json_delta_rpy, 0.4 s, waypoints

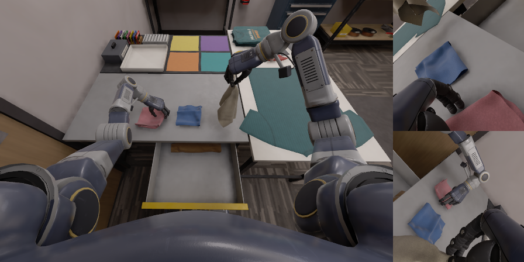R 539 -147 1063, 26 0 -97, 0 100 0, 0, tips 14 38 125, 25 49 125, 9 52 126, -10 43 56, -22 42 51. L 582 217 780, 0 0 -100, 9 100 0, 48, tips 15 -15 125, 24 -78 125, 6 -78 125, -10 -40 66, -21 -39 59. Base. Head 0 60. Camera 101 0 1436, 50 0 -87, 0 -100 0

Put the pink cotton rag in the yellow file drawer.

{"right": {"position": {"x": 0.0, "y": -0.1, "z": 0.1}, "thumb": {"thumb_x": 3.9, "thumb_y": 29.6, "thumb_z": -12.8}, "index": {"index_x": -4.6, "index_y": -11.8, "index_z": -5.4}, "middle": {"middle_x": -3.5, "middle_y": -12.6, "middle_z": -7.0}, "ring": {"ring_x": -0.1, "ring_y": 0.2, "ring_z": -0.1}, "little": {"little_x": 0.4, "little_y": 0.0, "little_z": 0.0}}, "left": {"position": {"x": -1.4, "y": 0.0, "z": 0.3}, "thumb": {"thumb_x": 0.2, "thumb_y": 0.0, "thumb_z": 0.1}, "index": {"index_x": 0.1, "index_y": -0.2, "index_z": -0.1}, "middle": {"middle_x": 0.0, "middle_y": 0.1, "middle_z": 0.0}, "ring": {"ring_x": 0.0, "ring_y": -0.1, "ring_z": -0.1}, "little": {"little_x": 0.1, "little_y": 0.0, "little_z": -0.1}}, "head": {"pan": 0.1, "tilt": 0.0}}
